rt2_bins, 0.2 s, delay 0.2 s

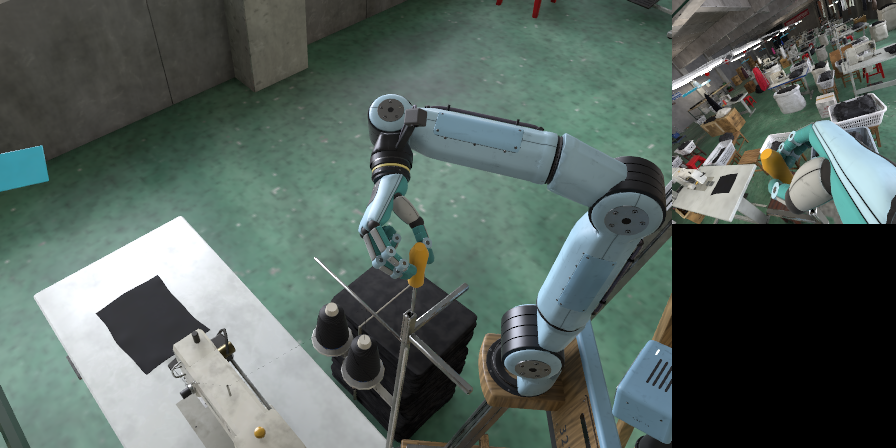R 469 66 889, -61 66 -44, 74 68 0, 21, tips 15 29 123, 24 65 125, 6 65 125, -10 43 56, -22 42 51. Camera 538 601 1556, 6 -67 -74, -100 -8 0

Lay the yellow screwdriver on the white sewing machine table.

0 131 125 126 123 128 126 240 128 128 128 128 128 128 128 128 128 128 128 128 128 128 128
